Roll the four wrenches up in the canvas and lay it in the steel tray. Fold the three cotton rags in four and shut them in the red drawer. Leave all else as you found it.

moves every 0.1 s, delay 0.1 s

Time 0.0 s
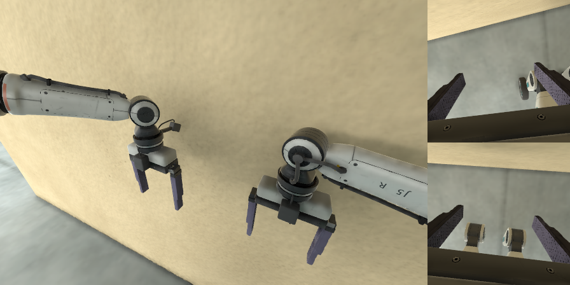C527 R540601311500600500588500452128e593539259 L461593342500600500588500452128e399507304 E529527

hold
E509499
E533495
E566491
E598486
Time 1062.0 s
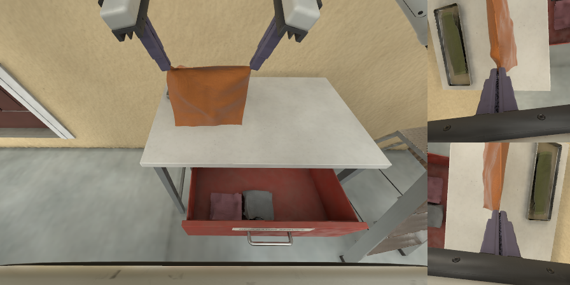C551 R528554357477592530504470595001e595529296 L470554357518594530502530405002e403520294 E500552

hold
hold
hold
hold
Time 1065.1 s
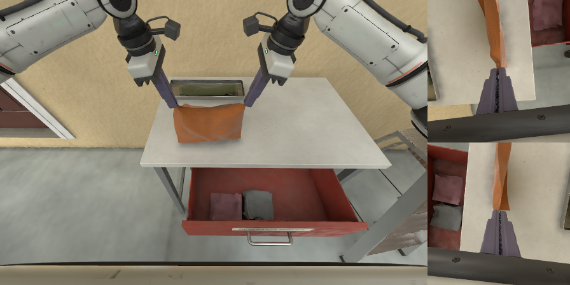C551 R527582350478597510502490600001e595542296 L470583350518598509500510400002e402532296 E500552

R500513481496499500500 L500513480496501500500
R500512480495499500500 L500512480495501500500
R500511480495499500500 L500512481495500500500
R500512481495500500500 L500512481495500500500
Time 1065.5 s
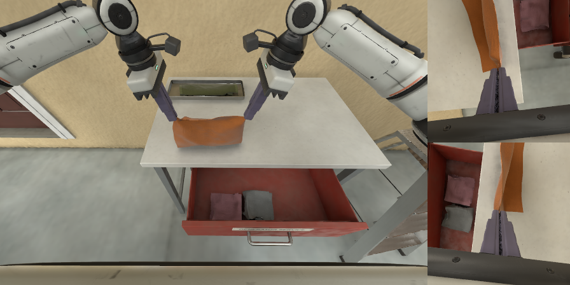C551 R527588341477597503501497600001e598546294 L470589342518598503499503400002e400535294 E500552

R500512481495500500500 L500512481494501500500
R500512480494499500500 L500512480494501500500
R500512480494499500500 L500512480494500500500
R500512481494499500500 L500511480494500500500
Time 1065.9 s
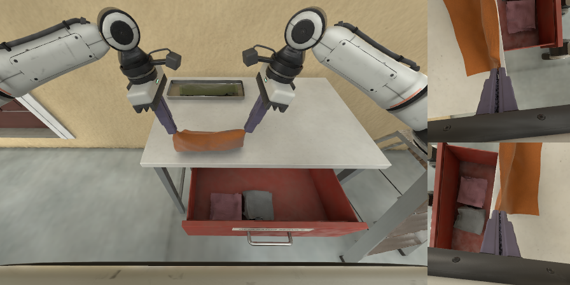C551 R527593332477597495500505600001e599549292 L470594333518598495499495400002e398538293 E500552

R500511481494499500500 L500511480494501500500
R500511480494499500500 L500511481494501500500
R500511480494499500500 L500511480494501500500
R500510480494500500500 L500510480495500500500
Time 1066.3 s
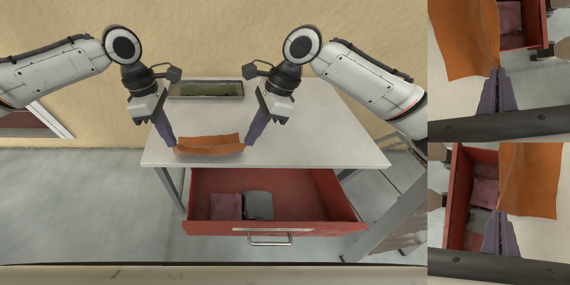C551 R527598324477597487499513599001e601553290 L470599324517597486498486401002e396542291 E500552

R500510479494500500500 L500509480495500500500e496502497
R500509480495499500500 L499509480495501500500
R500509481496499500500e505503496 L499509481496501500500
R500507482496500500500 L500508482496500500500
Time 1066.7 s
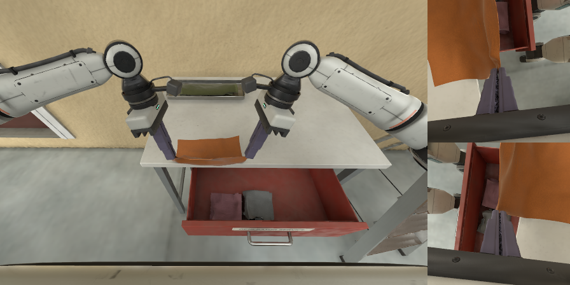C551 R527602315477595480498521598001e603555288 L469603316517596479497480402002e394543290 E500552

R500505486496500500500 L500506485496500500500
R500504490 L500504490
R500503494 L500502495
L500501498499500500500
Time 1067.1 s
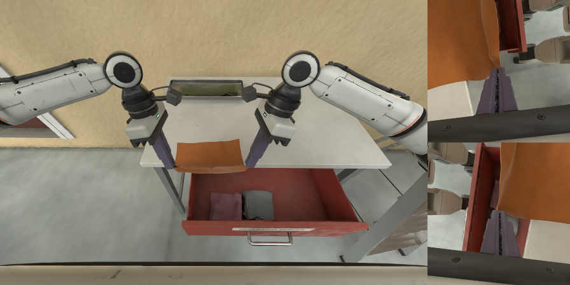C551 R527604310477595476498524597001e604556287 L469604311517596476497476403002e393544289 E500552

hold
hold
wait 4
R500500498499500500500 L499500500
R500500496498499499500 L498500500499500501500
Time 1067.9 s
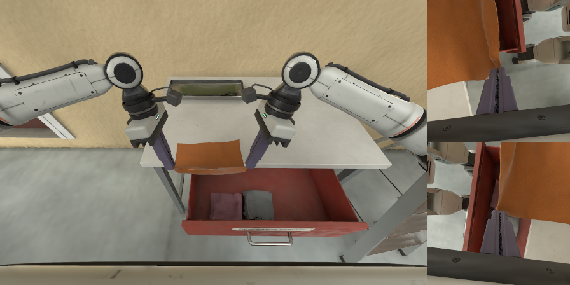C551 R527604310477594476498524597001e604556287 L469605311517595475497475403002e393544289 E500552

R501500494497499499500 L497500501498500501500
R502500493496500499500 L496500501497501501500
R503501491496500499500 L496500500497501502500
R502501491496499498500 L496501500497500502500
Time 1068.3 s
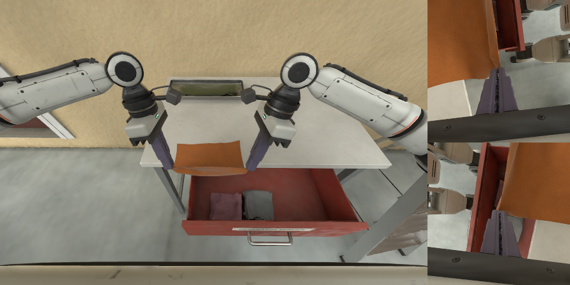C551 R527604308479593472498529596001e604556287 L468605311516595472497472404002e395544290 E500552

R502501493497499498500 L496501500498500502500
R502500495 L496501500498501501500
R502500497499500499500
L498500500500500501500
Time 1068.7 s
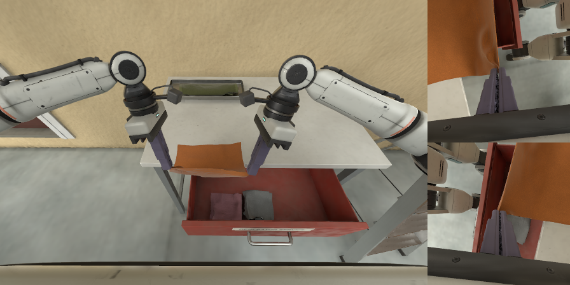C551 R528604305480593468498532595001e603557287 L467605311514594469496469405002e395545290 E500552

hold
hold
hold
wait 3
R502499504 L499500503
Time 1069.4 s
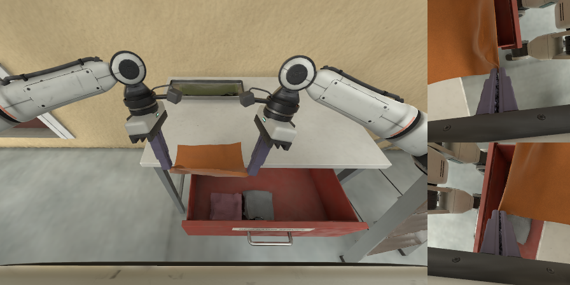C551 R528604305480593468498532595001e603557287 L467605311514594469497469405002e395544290 E500552

R502499508 L500500506
R501499513 L501500509
R501499516 L502500511499500501500
R501499519 L502500512
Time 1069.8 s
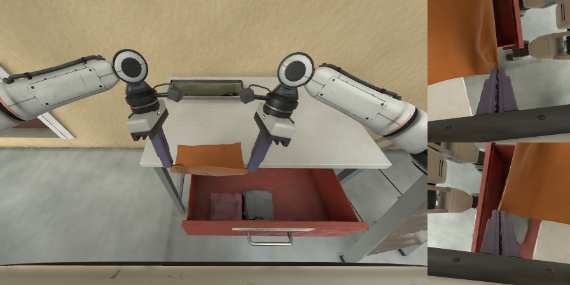C551 R528603309480593468498533595001e601556289 L468605314514594469497469405002e398545292 E500552

R501499520 L502500513
R501500520 L502500514499500500500
R501501520 L502501515
R501502521 L502502516
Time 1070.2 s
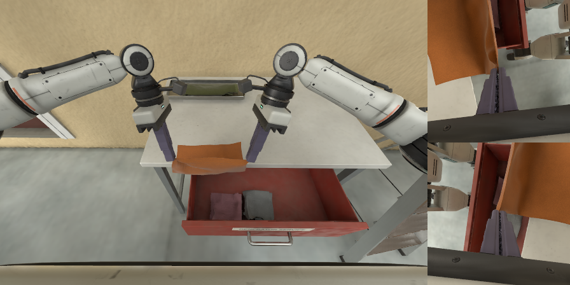C551 R528603317481593467498533594001e597555292 L469605319513593467497467406002e402545295 E500552

R501503520 L501503516499500500500
R501505520 L501505516
R502507520 L501506516499500500500
R502507519 L501507516499500500500
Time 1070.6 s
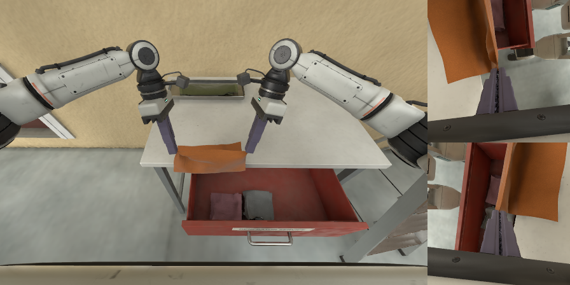C551 R529605326481593467498533594001e592554295 L469606326514593465497465406002e408545297 E500552

R501507518 L501508516499500500500e515499507
R501509517 L501509515499500501500
R501511517 L501509515499500501500
R501512516 L501511514
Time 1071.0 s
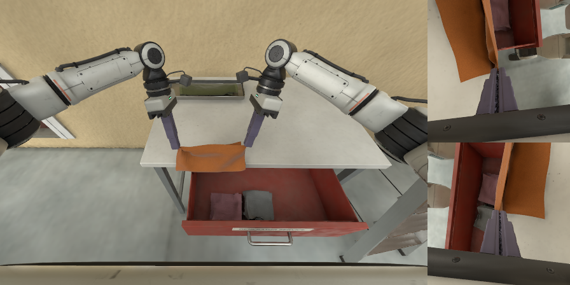C551 R529609334481593467498533594001e587554297 L470610333513592463497463407002e415546300 E500552

R501513516 L500512513499501501500
R501514516 L500513513
R501514515 L501514513499500501500
R501514515 L500514513
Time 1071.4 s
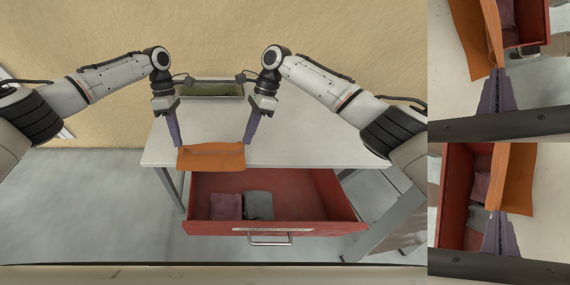C551 R530615341481592467498533594001e580554299 L470615339512591461496461408002e424548302 E500552

R501514515501500499500 L500513513500500501500
R501514515 L501514512
R501515514502500498500 L501515512501500502500
R501515512 L500514510
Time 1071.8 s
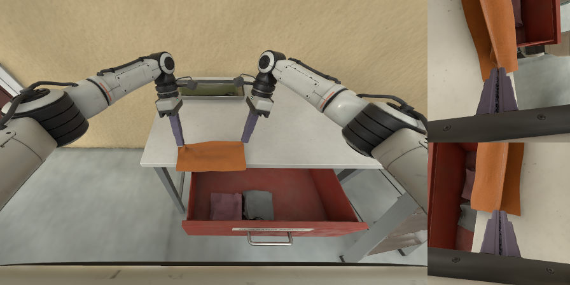C551 R530621348481593468498532595001e572554301 L471622344511591460497460408002e435549303 E500552

R500514510502499498500 L500513508502501502500
R500512507502499498500 L500512506
R500509505 L500509505502500501500
R501506502501500499500 L500504503501500501500
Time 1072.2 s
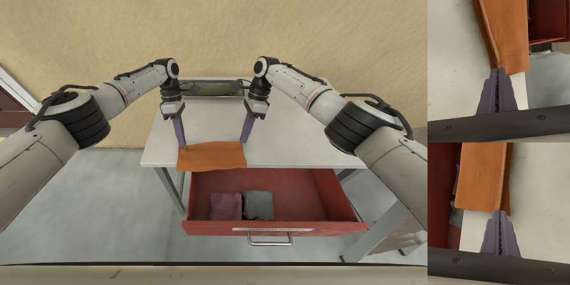C551 R530626351484594470498530595001e565554301 L471627347509592462497462408002e442551303 E500552

L499501501
hold
hold
R500500500501500499500 L500501499501500500500
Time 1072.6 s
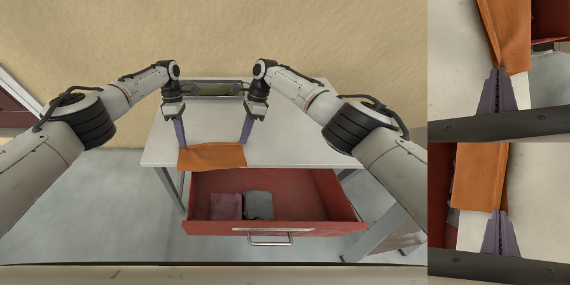C551 R530627352484594471498529596001e566554301 L471628348508592462497462407002e443551303 E500552

R500501499502500498500 L500502498502500500500
R500502499503500498500 L499502497503500500500
R500502499503500498510 L499502496504500500509
R500502499503500498500 L499502496504500501500
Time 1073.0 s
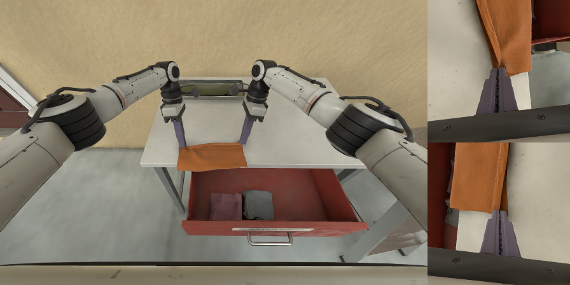C551 R530628351487596474499526597001e570556300 L471628347508594466497466406002e433552303 E500552

R501502500503500498517 L499501497505499501516
R500501500503500499500 L500501499506500501500
R499500500504500499500 L500501500506500501500e485496499
R499501502504500499500e509498499 L500501501505500501500
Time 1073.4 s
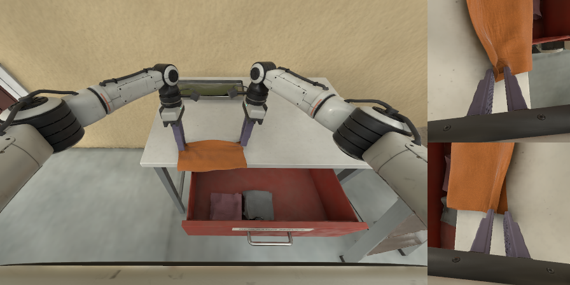C551 R530629351489597479499521598018e574557300 L470629346506596474498474404018e425551302 E500552

R499501503504500498500 L499500503506500500500
R499500505504501498500 L498500505506500500500
R499501505504500498500 L498500505506500500500
R499502508505500499500 L499500508506500501500
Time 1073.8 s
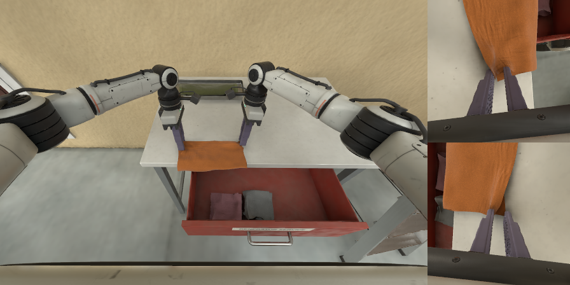C551 R530628353492599485501515599018e575555300 L470629348506598482498482402018e420550301 E500552

R500501510505500499500 L497500511506500501500
R500500513504500499500 L495500516505500501500
R499499515504500499503 L495500519505499501503
R499499511504500499500 L497499514505498501500
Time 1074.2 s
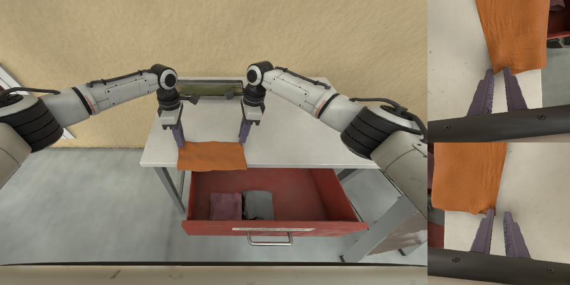C551 R529629357493599491500509600018e574555300 L468629352504599490499490401018e419550301 E500552

R500497505504500499505 L499497507504497501505
R501494502503500500500 L499494502503495501500
R502491500502500501503 L500491500502495500503
R503487499502500501500 L500488499501495500500
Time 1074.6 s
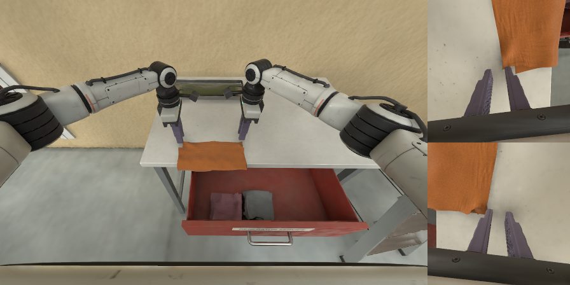C551 R530627360494600496501504600027e576554300 L467627356503600497505496400026e418548301 E500552

R503484497 L501485499501494500500
R504483496501501500500 L502483498501494500500
R504483495501500500504 L502483497501495500503e495490500
R504486495501500501500 L501485497501496500500e495490500
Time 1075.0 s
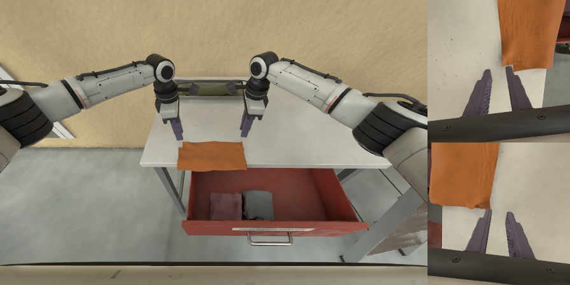C551 R531620358494600499501501600031e581552299 L468620355504600499513498401029e416545300 E500552

R503489495501500501500 L501489497501497500500e496493500
R501494497 L500495498
R500498499 L500498500
hold
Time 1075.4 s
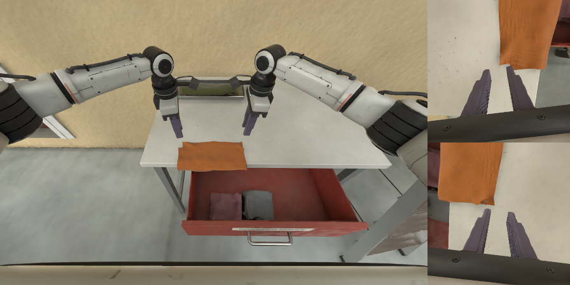C551 R532616357493600500501500600030e584551298 L468617355504600500517500401029e414543300 E500552

hold
hold
hold
R504498498501500500500 L502502498
R508497496501500500503 L503504496500499501497
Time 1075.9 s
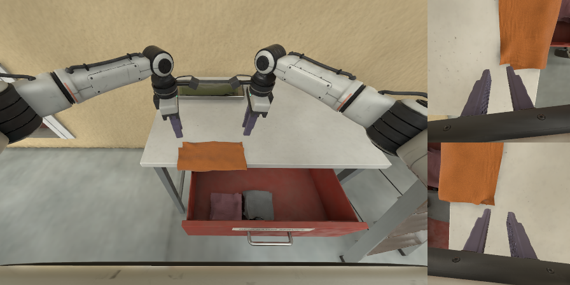C551 R532616356493600500501500600030e585551298 L468617355504600500517499401029e414543300 E500552

R512495493502500501500 L505506495500498501500
R515494491503500501504 L506507494
R518493490503500501500 L506508493500498501500
R519493489503500501500 L506508492500498501500
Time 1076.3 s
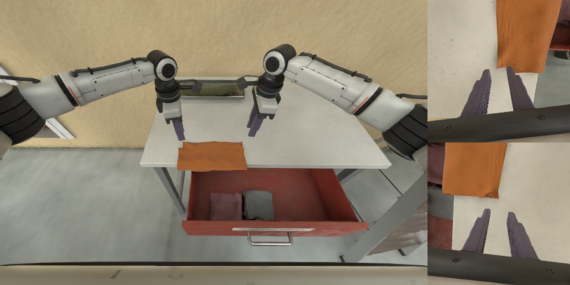C551 R538614353492600504501496600034e595551294 L471619352503600500519500402028e415544300 E500552

R519493488503500501500 L506509493500498501494
R520493488504500501504e527494485 L505509494500497501491
R520493489504500501500e525493485 L504508495
R520494488503500501500e523498483 L503507495500498500500
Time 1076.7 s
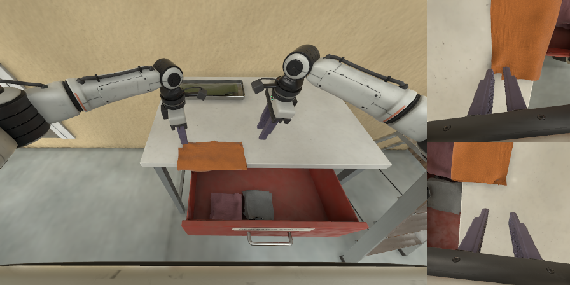C551 R545611349491599509501491600038e604550289 L473623350501600500522500402017e416546300 E500552

R519494488503500501500e522499482 L503506497500498501500
R519494488503501501503 L502506498500498501500
R520494489503500501500 L501506498
R520495488503500502500 L500507498500500500497
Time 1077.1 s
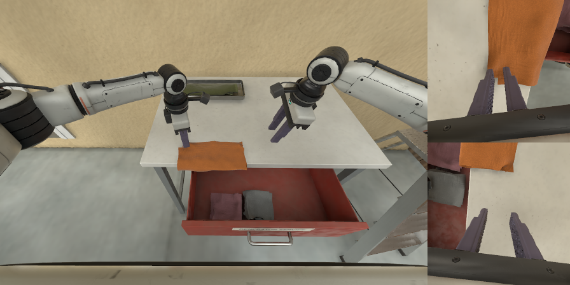C551 R555608343489598515502485599041e616549278 L474626348500600500525500403017e417548300 E500552

R519495488503500502500 L500506499
R519495488503500502500 L501505499
R519495488503500502500 L501505499
R520496487503500502503 L500505499
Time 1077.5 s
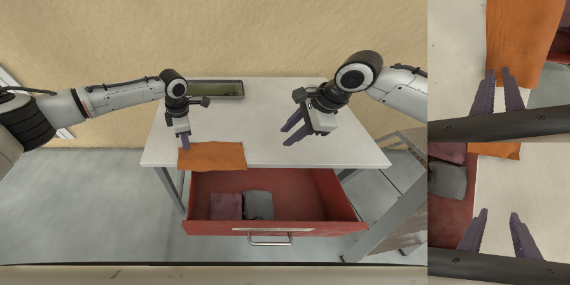C551 R562606338486597520502480598041e623548270 L474628347500600500525500403014e417549300 E500552

R519496489503500502500 L500505499
R517496490502500501500 L500504499
R513497491502500501500 L500503500
R509498494 L500502500
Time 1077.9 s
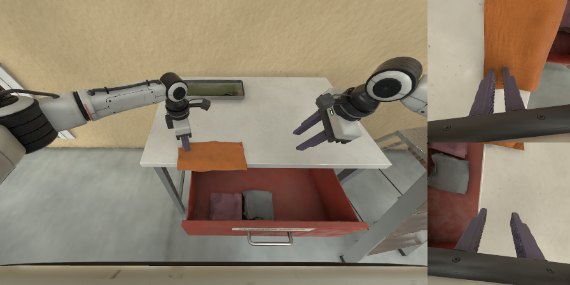C551 R571604332484596525503475597044e631545257 L474630347500600500525500403014e417550300 E500552

R505499497
R502500499500500500500 L500501500
hold
hold
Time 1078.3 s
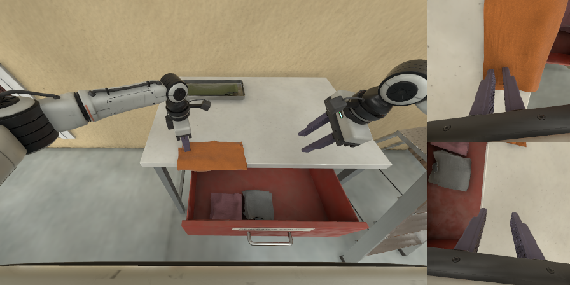C551 R573604331483595526503474597044e632544256 L474630347500600500525500403014e417550300 E500552

L500501499
L499501497
L499500495
L499500493
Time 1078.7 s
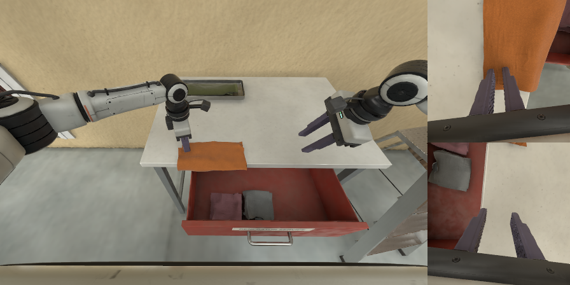C551 R573604331483595526503474597044e632544256 L474630346500600500525500403014e416550300 E500552

L498501492
L498501493
L498500493
L499500493
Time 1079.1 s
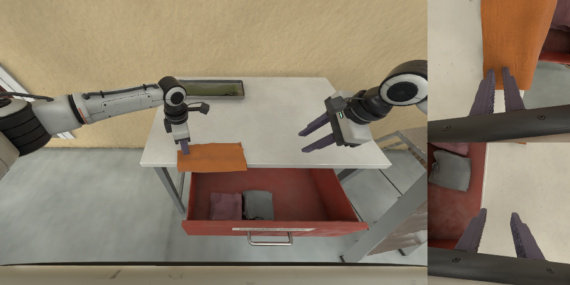C551 R573604331483595526503474597044e632544256 L473630343500600500525500403014e414550299 E500552

L499501494
L499501496
hold
hold
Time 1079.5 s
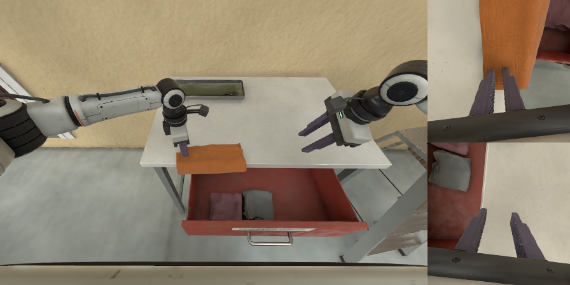C551 R573604331483595526503474597044e632544256 L473631341500600500525500403014e412550298 E500552

hold
L500500501
L500500503
L501500505e504498502
L501500506e505496503
L501501507
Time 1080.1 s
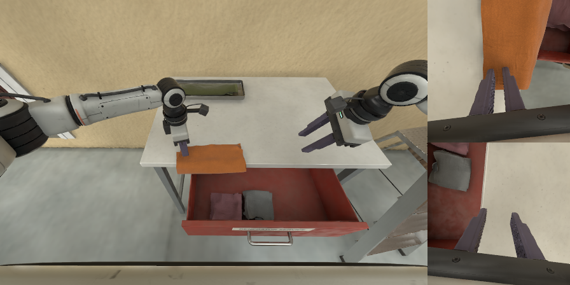C551 R573604331483595526503474597044e632544256 L473631342500600500525500403014e414549299 E500552

L501501507
L501500507
L501500507
L501501507
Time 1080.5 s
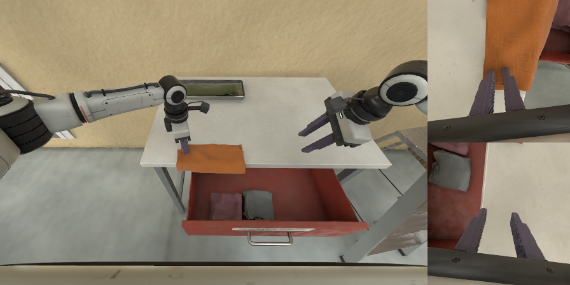C551 R573604331483595526503474597044e632544256 L474631345500600500525500403014e415549300 E500552

L500501507
L500500505
L501500504
hold
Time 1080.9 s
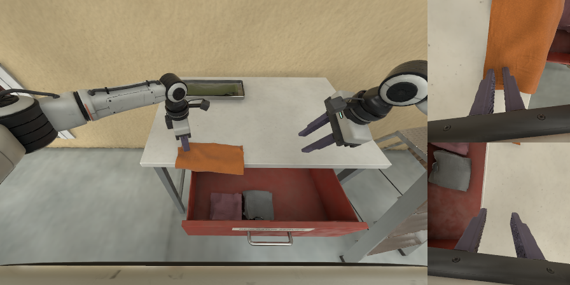C551 R573604331483595526503474597044e632544256 L474631348500600500525500403014e417549300 E500552

hold
hold
L499496500500496500503
L499491500500492500506
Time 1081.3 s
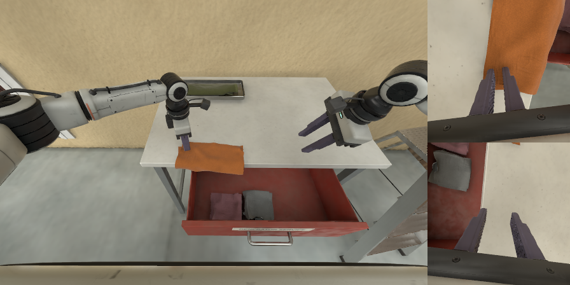C551 R573604331483595526503474597044e632544256 L474630348500600500525500403014e417549300 E500552

L499487499500489500500
L499486499500486500510
L499488498500484500500
L499490496499483500503
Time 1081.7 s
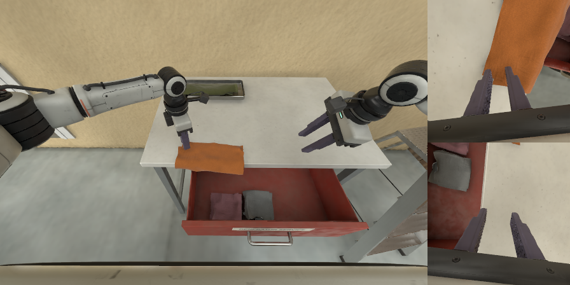C551 R573604331483595526503474597044e632544256 L474626348500600500540500408024e416548300 E500552

L499492495499483500500
L499493494500482500504
L499495493500482500500e493495498
L499496492500482500504
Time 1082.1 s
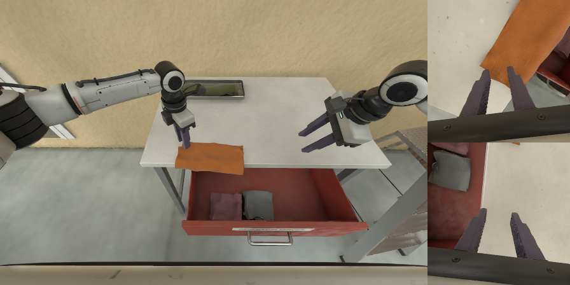C551 R573604331483595526503474597044e632544256 L473621345500600500566500425031e413546300 E500552

L498497493500482500500
L498498494500482500500
L499499494500483499500
L499500494499483499505
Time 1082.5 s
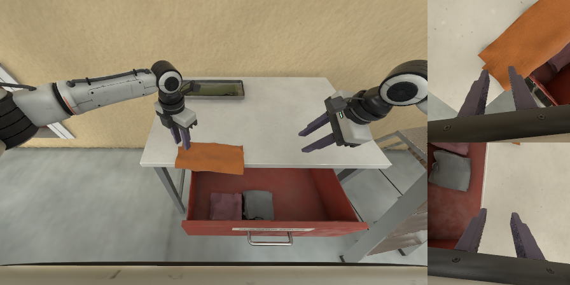C551 R573604331483595526503474597044e632544256 L472620343500600500582500442035e412545299 E500552

L499500495499482499500
L499500495499482499500
L499501495500482499500
L499502495500483499504
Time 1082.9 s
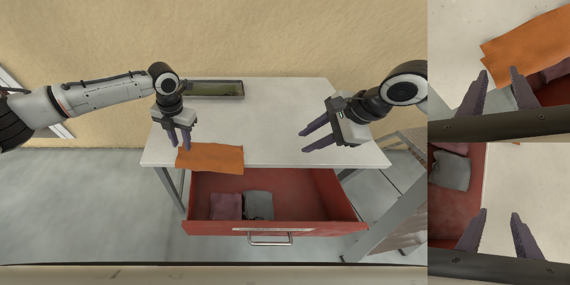C551 R573604331483595526503474597044e632544256 L472620340502600500595498470040e409547297 E500552

L499502496499484499500
L499502497499485499500
L499502497500488499500e496500498
L499502497500491499500
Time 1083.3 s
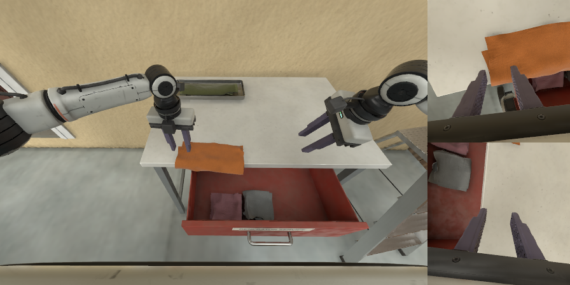C551 R573604331483595526503474597044e632544256 L471621338503600500600497493044e407548296 E500552

hold
hold
L500500500500500500500
hold
hold
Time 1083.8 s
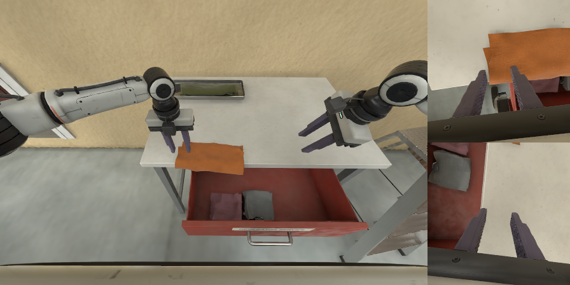C551 R573604331483595526503474597044e632544256 L471622338504600500600496499044e406548296 E500552

L500502501
L500504501
L500506500
L499508500
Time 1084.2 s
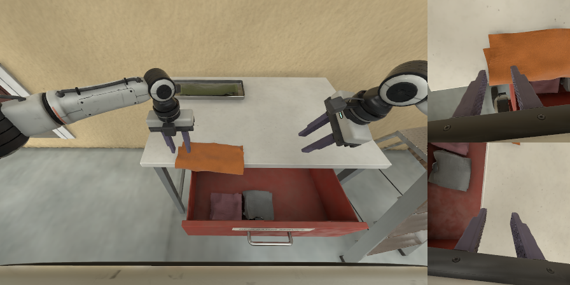C551 R573604331483595526503474597044e632544256 L471623338504600500600496499044e407549296 E500552

L499509500
L499510501
L499510501
L499510500
